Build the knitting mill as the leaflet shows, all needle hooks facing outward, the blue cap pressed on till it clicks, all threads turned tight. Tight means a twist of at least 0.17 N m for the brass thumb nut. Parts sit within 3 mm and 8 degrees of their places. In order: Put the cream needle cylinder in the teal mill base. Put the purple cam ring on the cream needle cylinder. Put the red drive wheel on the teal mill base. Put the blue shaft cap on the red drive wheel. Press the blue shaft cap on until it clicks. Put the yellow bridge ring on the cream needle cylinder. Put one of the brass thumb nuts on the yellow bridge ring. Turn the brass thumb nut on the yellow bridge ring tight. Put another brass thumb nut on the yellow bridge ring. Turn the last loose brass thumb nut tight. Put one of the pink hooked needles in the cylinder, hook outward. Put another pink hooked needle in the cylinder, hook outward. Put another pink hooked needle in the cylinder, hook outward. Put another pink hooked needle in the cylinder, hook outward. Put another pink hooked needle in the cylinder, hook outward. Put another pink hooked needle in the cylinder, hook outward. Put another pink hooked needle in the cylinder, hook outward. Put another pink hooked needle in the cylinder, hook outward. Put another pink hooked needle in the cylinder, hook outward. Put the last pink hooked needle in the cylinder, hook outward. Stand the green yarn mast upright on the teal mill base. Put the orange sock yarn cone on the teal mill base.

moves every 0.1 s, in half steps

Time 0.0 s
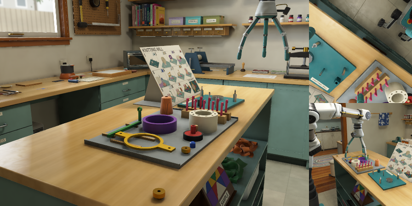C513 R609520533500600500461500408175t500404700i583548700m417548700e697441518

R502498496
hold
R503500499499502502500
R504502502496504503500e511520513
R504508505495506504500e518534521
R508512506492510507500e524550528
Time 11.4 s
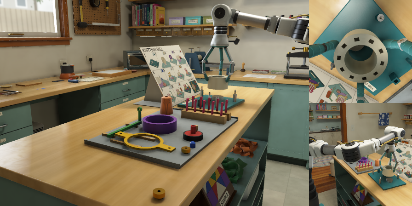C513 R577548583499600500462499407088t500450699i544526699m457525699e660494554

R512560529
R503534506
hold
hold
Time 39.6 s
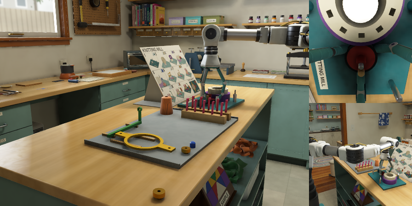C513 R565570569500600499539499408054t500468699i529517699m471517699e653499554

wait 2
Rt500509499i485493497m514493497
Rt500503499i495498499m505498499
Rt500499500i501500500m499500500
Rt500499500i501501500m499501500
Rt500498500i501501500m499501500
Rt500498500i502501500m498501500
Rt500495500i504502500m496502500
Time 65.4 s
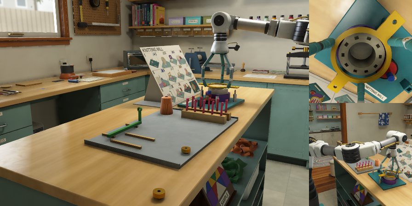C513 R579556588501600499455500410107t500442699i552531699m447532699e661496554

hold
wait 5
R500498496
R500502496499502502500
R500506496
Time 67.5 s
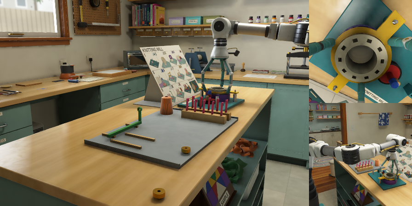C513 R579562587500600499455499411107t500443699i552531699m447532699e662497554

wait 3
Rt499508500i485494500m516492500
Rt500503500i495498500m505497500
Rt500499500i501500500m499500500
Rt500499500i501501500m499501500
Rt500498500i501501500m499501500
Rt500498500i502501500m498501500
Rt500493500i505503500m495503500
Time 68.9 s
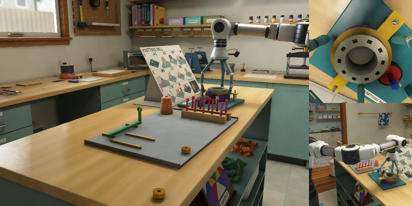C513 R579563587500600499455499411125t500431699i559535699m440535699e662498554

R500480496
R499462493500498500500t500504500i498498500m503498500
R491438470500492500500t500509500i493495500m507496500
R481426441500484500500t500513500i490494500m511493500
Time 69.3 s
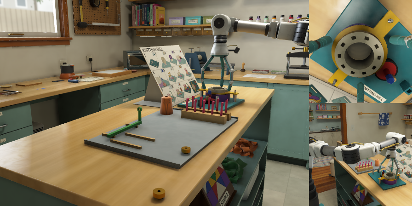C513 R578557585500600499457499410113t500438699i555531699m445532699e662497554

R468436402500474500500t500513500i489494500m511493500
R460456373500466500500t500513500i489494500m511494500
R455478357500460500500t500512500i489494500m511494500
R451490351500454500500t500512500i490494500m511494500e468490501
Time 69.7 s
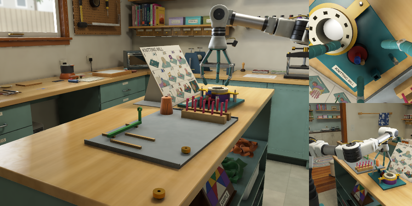C513 R572550566500600500474500403080t500455699i541524699m460524699e659495554

R452494349498450499500t500512500i490494500m510494500e464488499
R451496348498448499500t500512500i490494500m510494500
R452496349497444501500t500512500i490494500m510494500
R452498349499442502500t500510500i490494500m510494500
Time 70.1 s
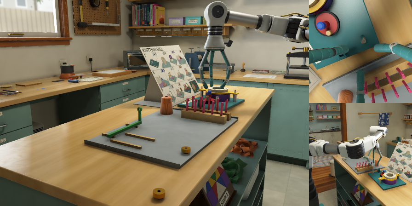C513 R563550542500600500504500400050t500470699i529517700m472516699e651493554

R452498349499440502500t500505500i496498500m504498500
R451498348500438500500t500503500i496498500m504498500e420486490
R451498348500436500500t500503499i496498499m503498499
R451498348500434500500t500507499i490494498m509495498
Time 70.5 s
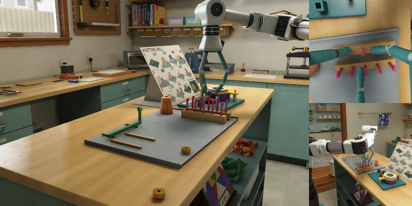C513 R555550517500600500539500408038t500476699i523513699m478513699e637491552

R452496349498434499500t500500501i499499500m501500500
R452498349497434501500t500503499i495497499m505497499
R452498349497436501500t500496500i504502501m497502501e392486457
R452498349499436502500t500497500e389484449
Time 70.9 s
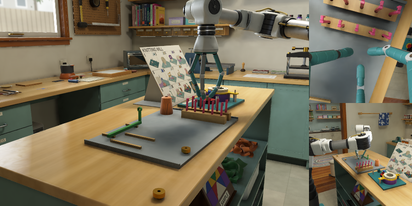C513 R547550496500600500566499425030t500478698i519511698m482511698e619489547

R452496349500438500500
R452498349500438500500m498501501
R451498351500440500500
R451498351499442502500
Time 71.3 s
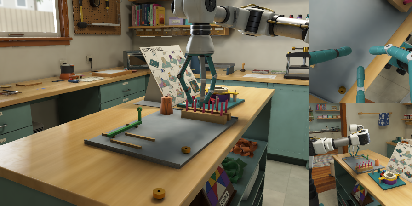C513 R538550469501600500590499457038t500475699i522513699m478513700e599486536

R452498349499446502500
R452502349499448502500
R453514352499452502500
R456532360499456502500
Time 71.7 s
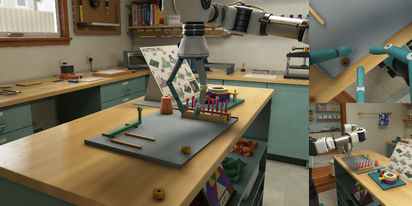C513 R530551445501600500599499485038t500474699i522513699m478513700e581486519

R463560384499462502500
R474580412500468500500
R485580447500478500500
R493560474499486502500e488526485
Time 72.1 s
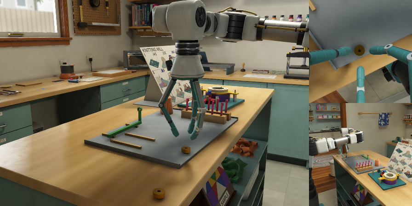C513 R525563431501600501600499502038t500474699i522513699m478513700e571492507

R498534490e498514499
R502514496
hold
hold
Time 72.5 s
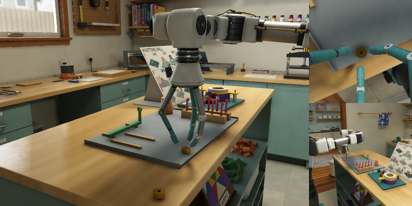C513 R525566430500600500600500504038t500474699i522513699m478513700e571493506

hold
hold
R501498498
hold
R502500501
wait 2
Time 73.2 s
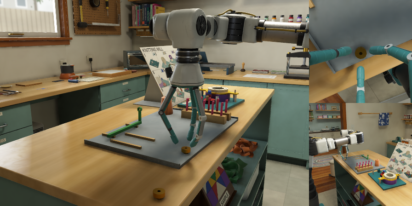C513 R525567431500600500600500504038t500474699i522513699m478513700e571493507

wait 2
R501510498
R501522498
R503532499
R501532498
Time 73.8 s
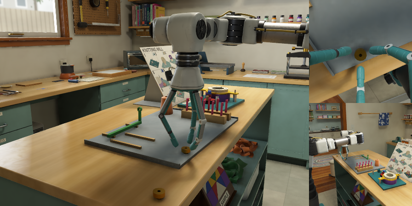C513 R525570431500600500600500504038t500474699i522513699m478513700e571495507

R501522498
hold
hold
Rt500502500i498499500m503498500
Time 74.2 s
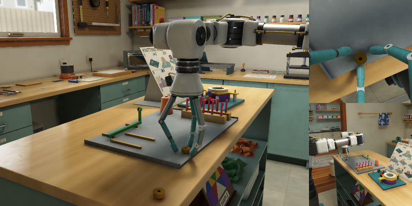C513 R525573431500600500600500504038t500474699i522513699m478513700e571496507

Rt500504500i496498500m504497500
Rm504497500
Rt500504500i496498500m505497500
Rt500504500i496498500m505498500
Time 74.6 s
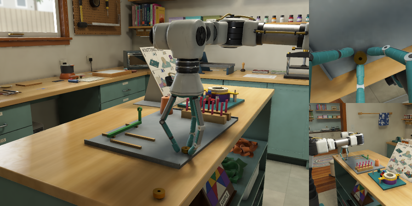C513 R525573431500600500600500504027t500480699i517510699m483509700e571496507

Rt500504500m505498500
Rt500504501i496498501m505497500
Rt500504500i496498500m501499499
Rt500502499i497498499m504497498
Rt500508496i489494495m512493495
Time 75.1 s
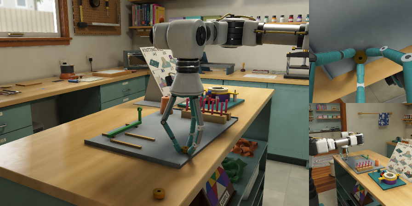C513 R525572431500600500600500504021t500483700i515509700m485508700e571496507

Rt500513495i483490492m520489492
hold
Ri484491494
Ri484492494
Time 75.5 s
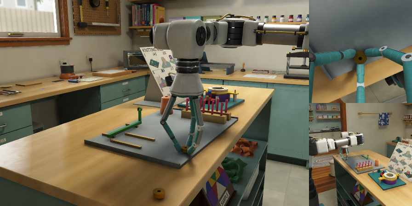C513 R525573431500600500600500504018t500484698i514507699m487508699e571496507

hold
hold
R501480498
R502458501500498500500
R504422513500490500500
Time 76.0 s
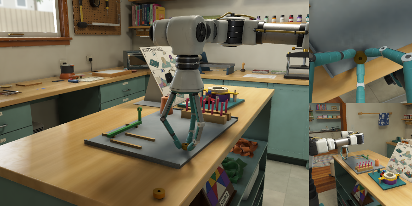C513 R525569431500600500600500504018t500484698i514507699m487508699e571495507

R509398534500480500500
R517398572500470500500
R524414605500464500500
R532446634501460498500i483493494m519489493
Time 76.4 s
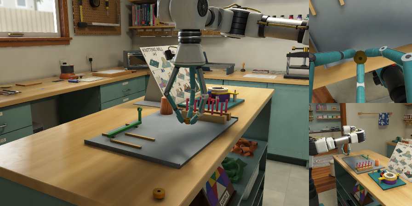C513 R527555441500600500598500518018t500484698i514507699m487508699e577488514

R532468647503456499500
R533488653503452499500
R533494653503450499500
R535498654500446500500
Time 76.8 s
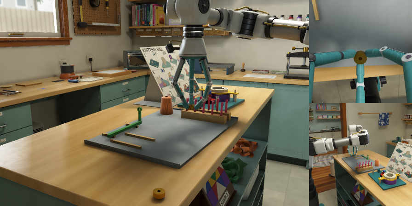C513 R533552469500600500589500546018t500484698i513508699m486508700e592489531

R536498652500444500500e604512577
R536498652501442498500
R534498651503440499500
R533498653503438499500
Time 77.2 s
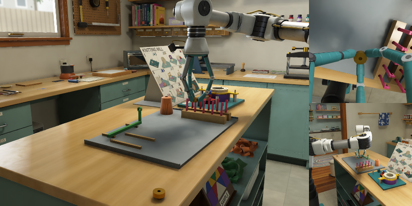C513 R539552494500600500569500572018t500484698i513508699m486508700e609491543

R533498653502438501500
R535498654502436501500
R535496654503436499500
R535498654503438499500
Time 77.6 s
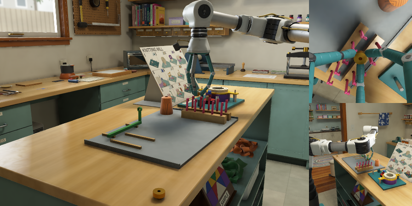C513 R544552517499600500544500590018t500484698i513508699m486508700e625494550

R533496653503438499500m520489492e573502520
R533498653503440499500
R533496653502440501500t500513496i482492493m521489491
R533496653502442501500m522489491
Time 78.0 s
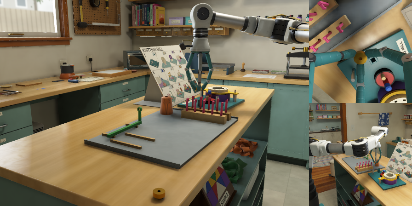C513 R550552545499600501507499600018t500485698i513508699m486508699e637494553

R535496654503444499500m522488491
R535496654503448499500i481491493
R534498651503450499500m523487490
R533498653503454499500
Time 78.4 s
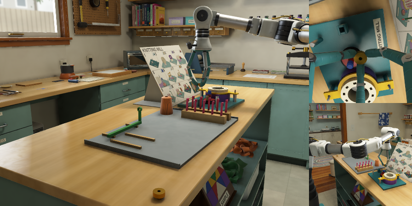C513 R555552571500600501478499598018t500485698i513508699m486508699e642495553

R534498651503458499500
R533498645503464499500
R531500631502468501500
R523508595502478501500
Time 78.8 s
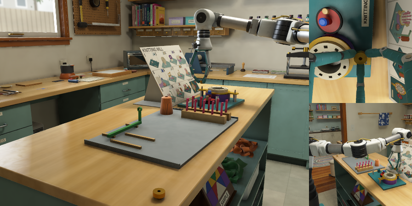C513 R561552595500600500459500591018t500485698i513508699m486508699e640495553

R516516556
R507514522503494499500
hold
hold
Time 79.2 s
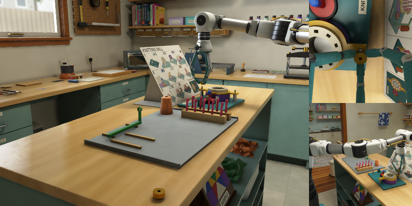C513 R562555600500600501455499589018t500485698i513508699m486508699e638495553

hold
R502498496502500501500
hold
R500498496
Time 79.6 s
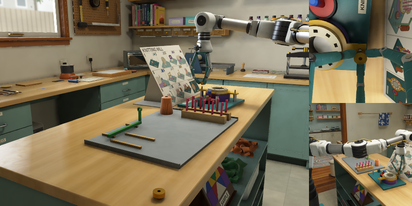C513 R562555600500600502455498589018t500485698i513508699m486508699e639496553

R499502493501500498500
R497506492502500496500
R499508493
R501508494
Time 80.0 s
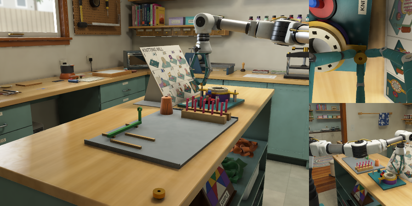C513 R562556600501600502455498589018t500485698i513508699m486508699e638496553

R503506495
R502506496e496498498
R502506496
R500504496
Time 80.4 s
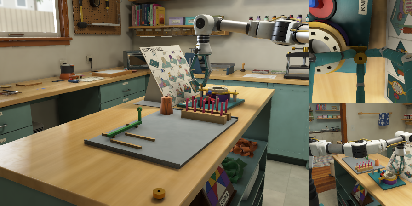C513 R562558600501600502455498589018t500485698i513508699m486508699e639496553

R502506496
R502506496
R502508496
hold
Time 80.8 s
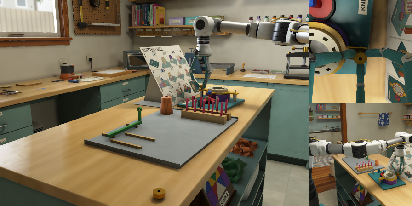C513 R562559600501600502455498589018t500485698i513508699m486508699e639496553

Rt499513496m523489490
R502496496
hold
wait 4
R500496496500544500500
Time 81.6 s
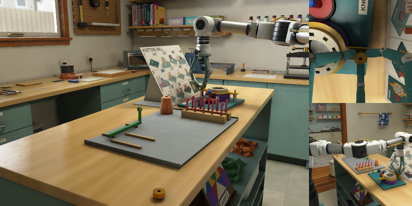C513 R562559600501600502455498589018t500485698i513508699m487508699e639496553

R499498497500588500500
R499498497500624500500
R499498497500636500500
R501496498502640501500t499512496i480493492m522487490
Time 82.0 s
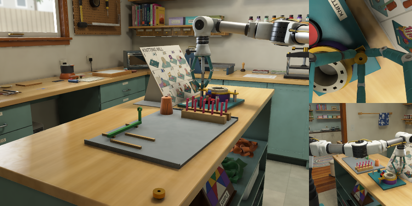C513 R562559600502600501519499598018t500485698i514508699m487509699e637496553

R501496498502640501500
R502498496500640500500
R502498496500640500500
R502498496500640500500
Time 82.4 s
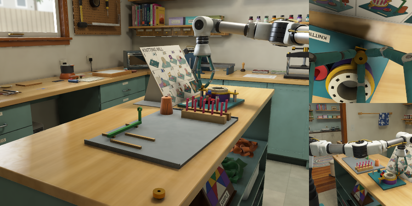C513 R562559600502600499577499563018t500485698i514508699m487509699e636497553

R502496496501640498500
R502496496500640500500
R502496496500640500500t499512496m522485490
R502496496500642500500e498498499
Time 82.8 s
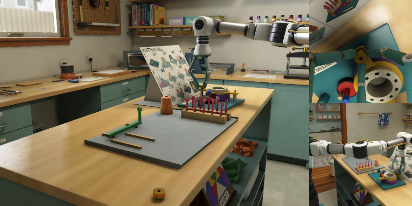C513 R562559600502600498599498490018t500485698i514509699m489509699e636497553

R502496496500642500500
R502496496500640500500
R502498496500640500500
R502498496500640500500t499513496m520484491
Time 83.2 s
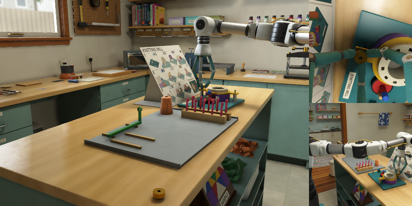C513 R562559599499600497555498416018t500484698i513509699m489509699e637497553

R502496496500640500500
R502496496500640500500
R502496496500640500500
R502496496500642500500t499514496i481490493
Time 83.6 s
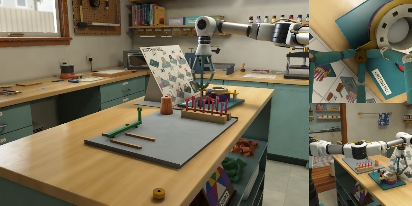C513 R561559600497600499479498402018t500484698i513509698m489508699e639498553

R503496495500642500500
R503498495498640499500
R503498495498640499500
R503498495498640499500e496496498
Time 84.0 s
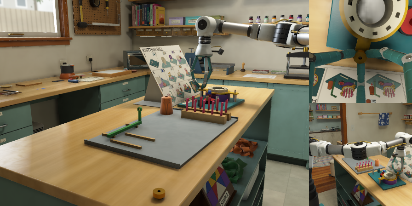C513 R561559600497600500416498446018t500484699i513509698m488508699e640498553

R501496494500640500500t499515495i483490493m519485491
R501496494500640500500
R500496496500634500500
R501498494500598500500
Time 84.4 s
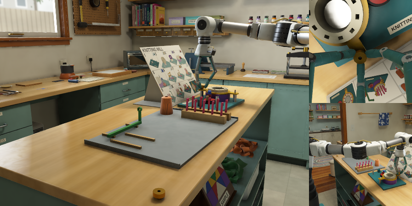C513 R562559600499600502402498521018t500484699i513509698m488508699e640497553

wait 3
Rt499514495i484489493
hold
R502496496500500500500
hold
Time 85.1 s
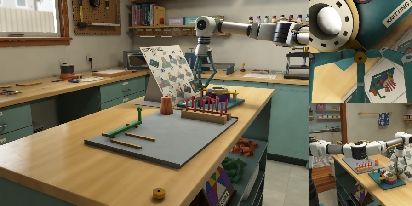C513 R562560600499600502407498536018t500484698i513509698m488508699e640497553

hold
Rt499515495i484488493
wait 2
Rt499514495
hold
Rt499510497i489491496m514489494
R503496495t500503499i497498499m504497498
Rt500499500i500501500m499500500
Rt500499500i501501500m499501500
R503496495t500498500i502500500m499500500
Rt500498500i502501500m499501500
Rt500498500m499500500
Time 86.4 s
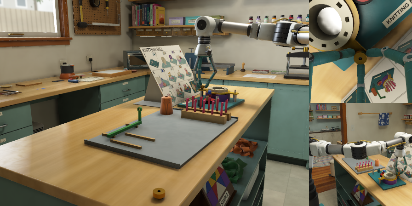C513 R562559600499600502406498535023t500481698i515510699m485509700e640497553

Rt500499500
R502496496500490500500t500501500
R502496496500450500500t500501500
R502496496500406500500
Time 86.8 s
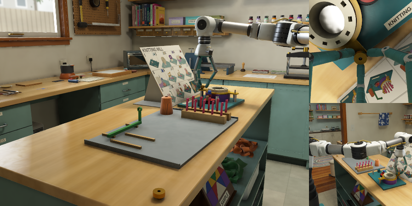C513 R562559599499600502403498523025t500481698i516511699m484510700e640497553

R501496498500372500500
R501496498500358500500
R501498498500354500500
R502498496500354500500
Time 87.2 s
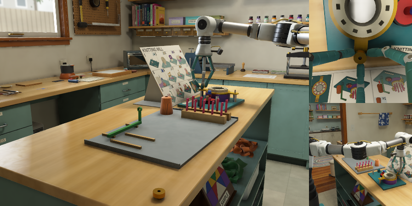C513 R562559600498600500415498447025t500481698i516511699m484509700e640498553

R502498496500354500500t500499501i502500500m498502500
R502496496500354500500t500498501m497501500
R500496496500354500500
R499496497499354502500m499500500
